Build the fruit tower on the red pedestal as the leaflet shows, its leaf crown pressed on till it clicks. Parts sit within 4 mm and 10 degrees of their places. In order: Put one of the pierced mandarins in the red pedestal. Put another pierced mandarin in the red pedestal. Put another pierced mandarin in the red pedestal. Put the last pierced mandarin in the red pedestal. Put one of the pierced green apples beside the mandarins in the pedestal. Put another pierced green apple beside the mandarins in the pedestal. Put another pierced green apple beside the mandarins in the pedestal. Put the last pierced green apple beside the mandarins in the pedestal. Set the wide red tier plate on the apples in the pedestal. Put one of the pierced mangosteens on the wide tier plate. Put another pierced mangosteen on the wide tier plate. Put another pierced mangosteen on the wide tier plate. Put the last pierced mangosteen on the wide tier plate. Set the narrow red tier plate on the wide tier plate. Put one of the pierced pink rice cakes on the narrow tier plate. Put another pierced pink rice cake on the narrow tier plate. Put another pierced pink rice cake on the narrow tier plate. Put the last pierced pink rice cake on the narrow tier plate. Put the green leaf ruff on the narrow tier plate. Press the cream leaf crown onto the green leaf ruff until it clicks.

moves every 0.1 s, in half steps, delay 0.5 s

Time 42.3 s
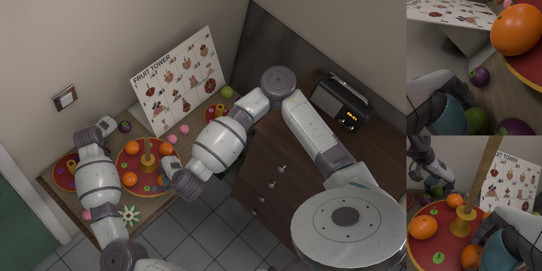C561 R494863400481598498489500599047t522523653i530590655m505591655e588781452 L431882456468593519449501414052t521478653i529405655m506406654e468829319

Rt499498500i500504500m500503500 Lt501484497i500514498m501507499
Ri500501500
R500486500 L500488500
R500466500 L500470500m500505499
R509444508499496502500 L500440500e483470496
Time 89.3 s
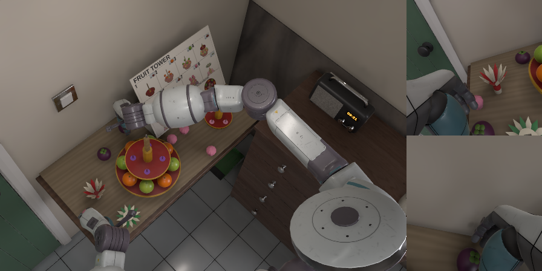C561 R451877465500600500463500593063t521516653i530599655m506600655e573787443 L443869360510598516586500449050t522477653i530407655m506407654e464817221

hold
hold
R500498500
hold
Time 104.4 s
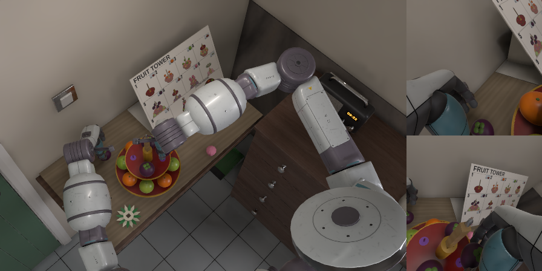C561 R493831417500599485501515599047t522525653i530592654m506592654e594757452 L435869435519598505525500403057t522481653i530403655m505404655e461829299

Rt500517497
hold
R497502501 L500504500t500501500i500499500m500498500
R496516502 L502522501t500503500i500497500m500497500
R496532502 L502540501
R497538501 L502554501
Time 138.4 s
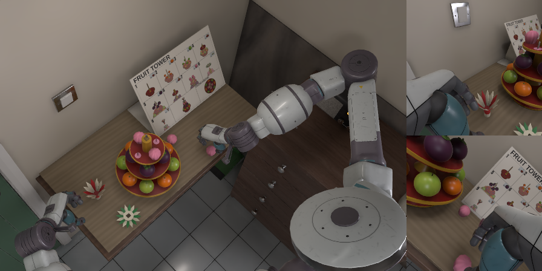C561 R540868441508599511421500562042t521527653i530589654m505590655e656770464 L425850364540591514533500405043t522473653i530410654m506410654e460816231

R500528500
R500514500
hold
hold
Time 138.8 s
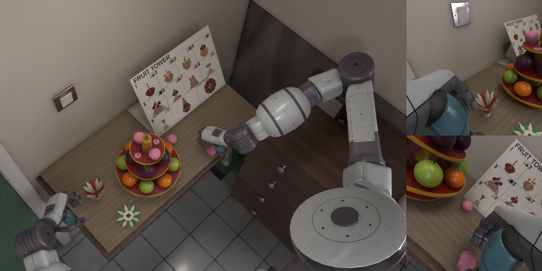C561 R541877442508599511421500562050t521523653i530593654m505593655e655776464 L425850365540591514533500405043t522473653i530410654m506410654e460816231

hold
hold
Rt500504500i499498500m500496500
Rt500508500i499494500m500492500
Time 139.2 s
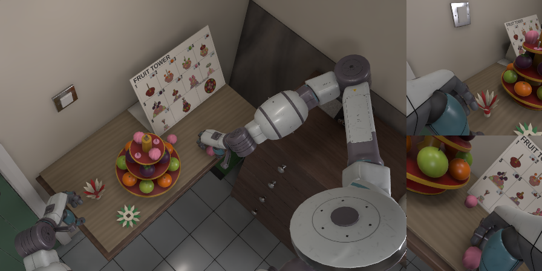C561 R541881442508599511421500562050t521523653i530593654m505593655e655778465 L425850364540591514533500405043t522473653i530410654m506410654e460816231

Rt500511500i500491500m500490500
Rt500505500i500490500m500494499
Rt500498500i500496500m500499499
Rt501505499i500499500m500498499
Rt501513497i500497499m501497499
Rt501511498i500498499
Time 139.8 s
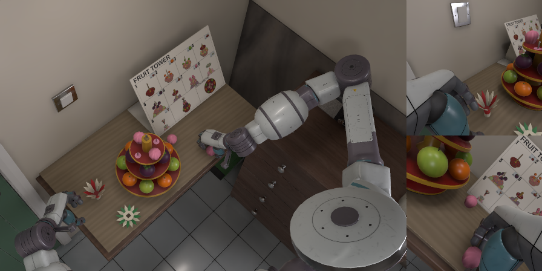C561 R541881442508599511421500562039t521529653i529589654m505588655e655778465 L425850364540591514533500405043t522473653i530410654m506410654e460816231

R500490500t501510498i500495499m500496499
R500472500t501510498i500494499m500495499e501476498
R494444491t501511498i500493499m500494499e499464497
R484418477t501512497i500493498
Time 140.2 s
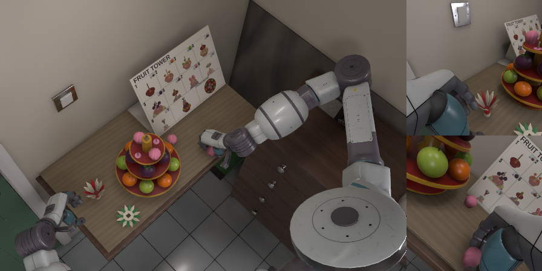C561 R541881442508599511421500562035t521529653i530585655m505585654e655778465 L425850364540591514533500405043t522473653i530410654m506410654e460816231

R471400464500498500500t501513497i500492498m500494498
R460392456501496498500t501514497e463440497
R450390452501496498500t501516497i499491498m500493498e450434495
R444390450499496497500t501517496e439430490
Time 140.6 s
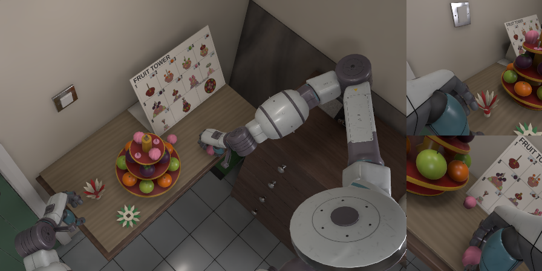C561 R541877442508599511421500562033t522532653i530585655m506585654e655774464 L425850365540591514533500405043t522473653i530410654m506410654e460816231

R441392451498496499500e437434487
R439392452500496500500e436432484 Le499494497
R433396453500496500500t501514497i500492498e436436481
R427394454500494500500t501515497i500491498e430434475
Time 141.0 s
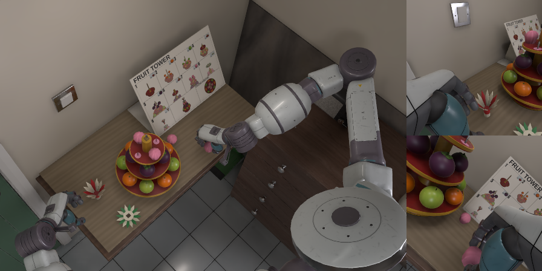C561 R536859436508599511421499561032t522532653i530585654m505584654e652766464 L425850364540591514533500405043t522473653i530410654m506410654e460816231

R424404456t500511497i500494498m501495498e425440472
R417406459500496500500e426444470
R409410463500496500500i500494499e425452469
R402418466500496500500e420458465
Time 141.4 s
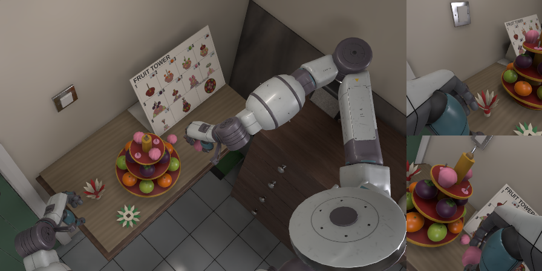C561 R522833424508599512419499558032t522532653i530585654m505584655e636748460 L425850364540591514533500405043t522473653i530410654m506410654e459815231

R396432469500496500500e411464460
R387446475501496503500
R389478483501496503500t501513497i499493498m500494498
R402520492501496503500t501515497i499492498m500493498
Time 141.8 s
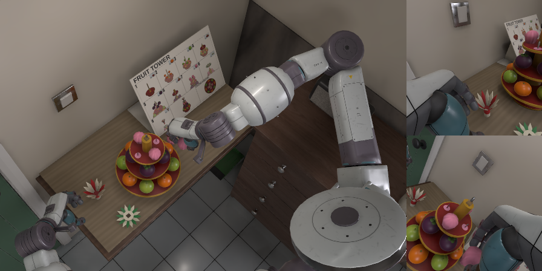C561 R505812414508599512417500556033t521531653i530585654m506584654e620736454 L425850364540591514533500405043t522473653i530410654m506410654e460816231

R429548498501496503500t501517497i500491498
R462560503
R488550504501498503500t501516496m501493498
R501526503
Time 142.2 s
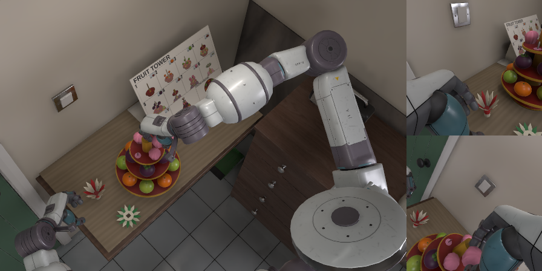C561 R483799408508599511415501553033t521532653i530585654m506584654e600731445 L425850364540591514533500405043t522473653i530410654m506410654e460816231

Rt501513497i499492498
Rt501511497i499494498m500494498
hold
R502510504i500494499
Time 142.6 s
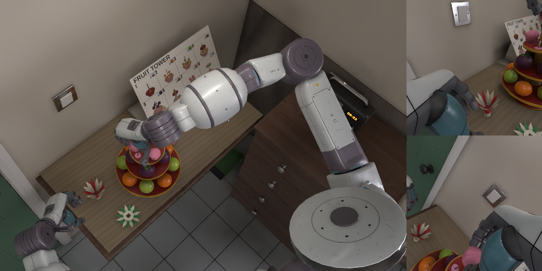C561 R469809407508599512414501551032t521532653i530585654m505584654e590738444 L425850364540591514533500405043t522473653i530410654m506410654e460816231

R508526510e505502503
R511536512e506508506
R507536507e499514509
R503534502e495516504
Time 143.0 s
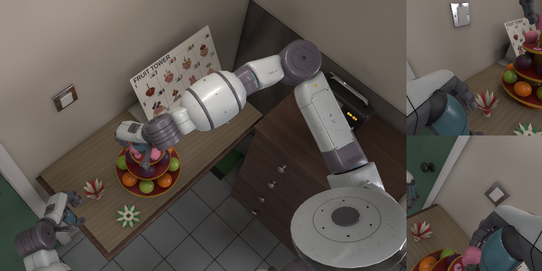C561 R470810407507599512414500551033t522532653i530585654m506584654e591738444 L425850364540591514533500405043t522473653i530410654m506410654e460816231

R500534500e492516504
R500534500e493516503
R500532500e493516503
R500522500e496510502
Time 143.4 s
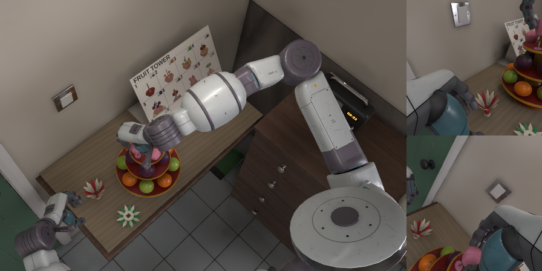C561 R471816408507599512414500551033t522532653i530585654m506584654e592740445 L425850364540591514533500405043t522473653i530410654m506410654e460816231

R501510498e499506502
Re500500500
hold
R500500500501500498500
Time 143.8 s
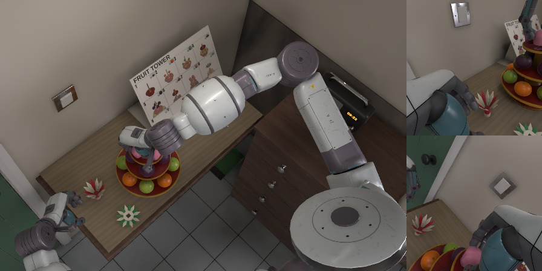C561 R471823409507599512414500551033t522532653i530585654m506584654e591743446 L425850364540591514533500406043t522473653i530410654m506410654e459816231

hold
hold
Rt500506499i500497499m500497499
Rt500501500i500500501m500499500
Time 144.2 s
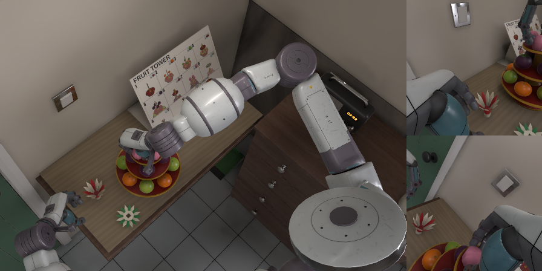C561 R471825409506599512414500551033t522532653i530585654m506584654e590744446 L425850364540591514533500405043t522473653i530410654m506410654e459816231

Rt500499500i500501500m500501500
hold
Rt500499500i500501500m500501500
Ri500501500m500501500
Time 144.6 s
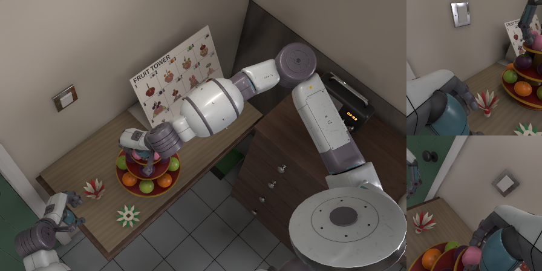C561 R471825409507599512414500551033t522531653i530585654m506584654e590744446 L425850364540591514533500405043t522473653i530410654m506410654e459816231

Rt500497500i500503500m500503500
Ri500502500
Rt500498500m500502500
Rm500501500
R500488500i500501500m500501500
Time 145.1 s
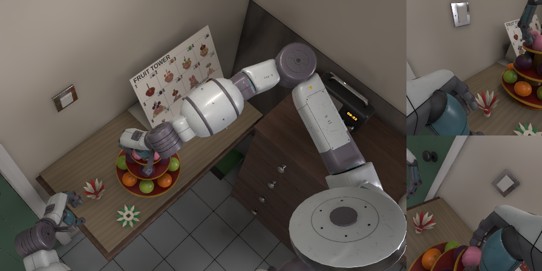C561 R471825409507599512414500551037t522529653i530587655m505586654e590744446 L425850364540591514533500405043t522473653i530410654m506410654e459816231

R500466500
R502436504
R506416509499500502500
R518412527498506503500
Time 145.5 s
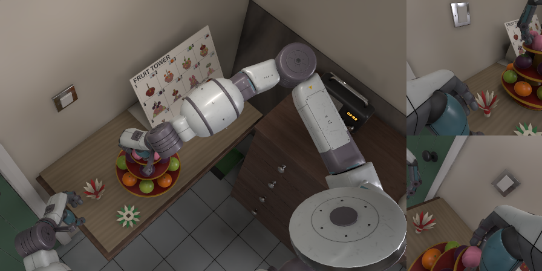C561 R471825409507599512414500551042t522527653i530589655m505589654e590744446 L425850364540591514533500405043t522473653i530410654m506410654e459816231

R535422552494512506500
R548454576492518509500
R559496588491524511500e585514538
R559540588489526512500e581534540
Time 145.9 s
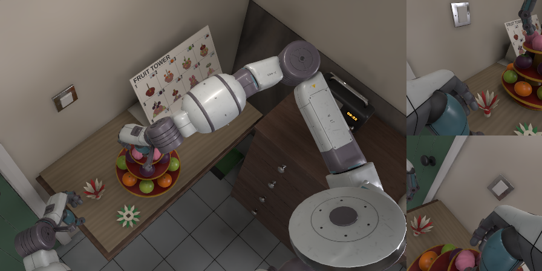C561 R472813409507599512414500551043t522527653i530590655m505590654e593739446 L425850364540591514533500405043t522473653i530410654m506410654e459816231

R554570582491524513500e573550539
R548598568492524512500e562560537
R540602558494526513500e550562529 Le501500498
R538612552493526514500e538570526
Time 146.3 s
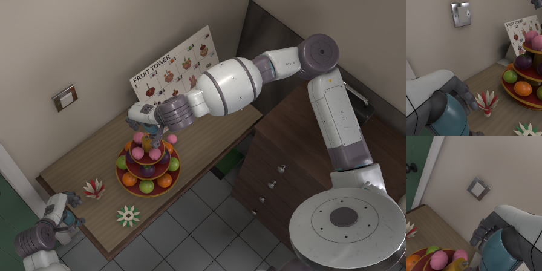C561 R481803423502600506421497561043t522527653i530590655m505590654e608738451 L425850364540591514533500406043t522473653i530410654m506410654e459816231

R533614548494524516500e533572522
R532616546496524514500e528574519
R529616539496524514500e523576516
R527616535497526515500e518578512
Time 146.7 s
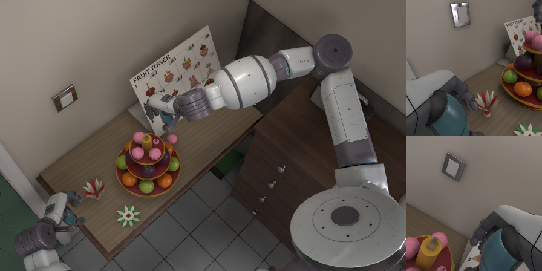C561 R491821439492600501434494575043t522527653i530590655m505590654e622749459 L425850364540591514533500406043t522473653i530410654m506410654e460816231

R525614531497526515500e515578510
R519596522498522513500e508566506
R513574516501516510500e505552503
R508542510502510508500e500532500
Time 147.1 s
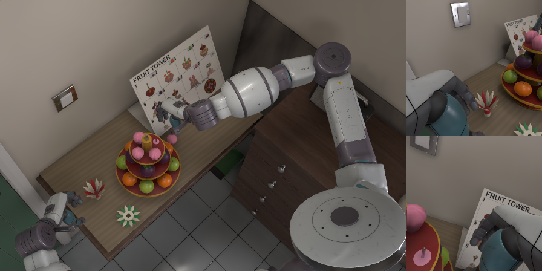C561 R497845448481598499449492586043t522527653i530590655m505590654e629765463 L425850365540591514533500406043t522473653i530410654m506410654e460816231

R505520503
R500504500
hold
hold
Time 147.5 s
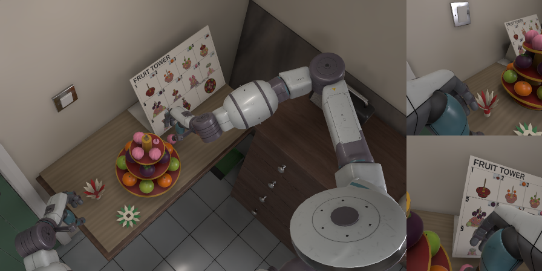C561 R500865454471596501464489593043t522527653i530590655m505590654e631779465 L425850365540591514533500406043t522473653i530410654m506410654e460816231

R498520499t500496500i500503500m500504500
R497540498
R498554499
R497552501
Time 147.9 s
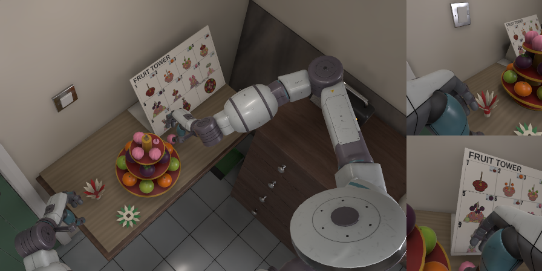C561 R501868454470595501466488593043t522527653i530590655m505590654e631781465 L425850364540591514533500405043t522473653i530410654m506410654e460816231

R500544500
R501530498500500500500
R501514498
R500506500
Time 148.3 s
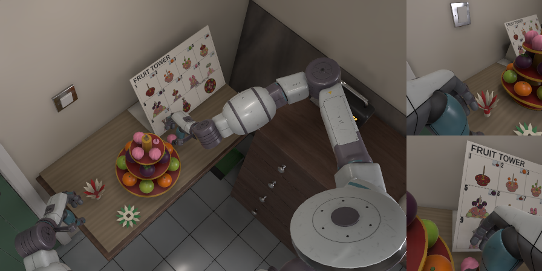C561 R500874454470595501466488593049t521523653i530593655m505593654e629785464 L425850364540591514533500405043t522473653i530410654m506410654e460816231

hold
hold
hold
Lt500505502i499494502m500505498
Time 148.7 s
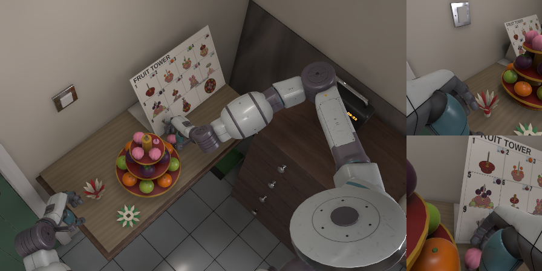C561 R500881454470595501466488593050t521523653i530593655m505594655e628789464 L425850364540591514533500405043t522473653i530410654m506410654e460816231

Lt500517503i497481503m500520484
Lt500529501i494472500m502532463
Lt500531497i493473497m502527453
Lt500523496i495480496m502513463
Lm501503481
